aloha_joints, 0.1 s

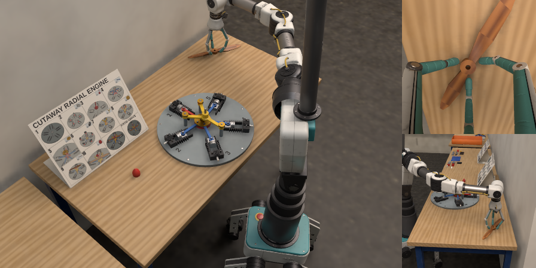R joints 72 87 -67 52 -90 87 25, 423 -767 18, 0 0 -100, -50 87 0, 47, tips 0 -30 199, 26 15 199, -26 15 199. Torso joints 254. Base. Camera 203 957 1346, 11 -64 -76, -99 -16 -1
[1.265, 1.512, -1.172, 0.903, -1.573, 1.526, 0.439, 0.27, 0.000, -0.030, 0.199, 0.026, 0.015, 0.199, -0.026, 0.015, 0.199, 0.254, 0.000, 0.000, 0.000]

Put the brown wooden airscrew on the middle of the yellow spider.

[1.254, 1.511, -1.178, 0.902, -1.563, 1.511, 0.439, 0.27, 0.000, -0.030, 0.199, 0.026, 0.016, 0.199, -0.026, 0.015, 0.199, 0.254, 0.000, 0.000, 0.000]
